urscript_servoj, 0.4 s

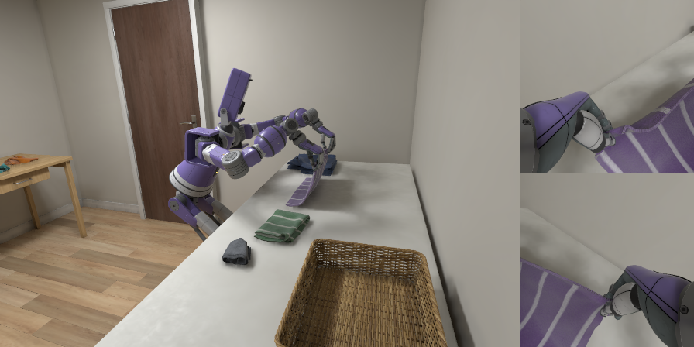R joints 117 42 -58 96 62 -85 45, 627 -158 981, 3 11 -99, 100 7 3, 0, tips 14 43 125, 22 52 126, 3 48 126, -13 47 121. L joints 131 55 -81 95 75 -69 40, 628 228 968, 3 -11 -99, -100 7 -3, 1, tips 15 -37 125, 21 -52 126, 6 -54 126, -13 -47 122. Torso joints 294. Base. Camera 878 -1534 1393, -34 89 -30, 94 34 -5
servoj([2.0336, 0.7360, -1.0086, 1.6827, 1.0831, -1.4919, 0.7807]) # right
rq_move(255) # right
set_thumb([0.014, 0.043, 0.125]) # right
set_index([0.022, 0.052, 0.126]) # right
set_middle([0.003, 0.048, 0.126]) # right
set_ring([-0.013, 0.047, 0.121]) # right
servoj([2.2825, 0.9616, -1.4112, 1.6604, 1.3164, -1.2062, 0.7050]) # left
rq_move(253) # left
set_thumb([0.015, -0.037, 0.125]) # left
set_index([0.021, -0.052, 0.126]) # left
set_middle([0.006, -0.054, 0.126]) # left
set_ring([-0.013, -0.047, 0.122]) # left
set_torso([0.294])
set_base([0.000, 0.000, 0.0000])

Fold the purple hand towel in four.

servoj([2.0032, 0.7029, -1.0289, 1.5981, 1.0434, -1.4205, 0.7387]) # right
set_thumb([0.020, 0.087, 0.100]) # right
set_index([0.018, 0.024, 0.111]) # right
set_middle([0.006, 0.035, 0.118]) # right
set_ring([-0.013, 0.048, 0.121]) # right
servoj([2.2670, 0.9170, -1.4653, 1.5717, 1.3027, -1.1268, 0.6749]) # left
rq_move(255) # left
set_thumb([0.021, -0.078, 0.102]) # left
set_index([0.019, -0.027, 0.113]) # left
set_middle([0.005, -0.039, 0.118]) # left
set_ring([-0.013, -0.048, 0.122]) # left
set_torso([0.285])
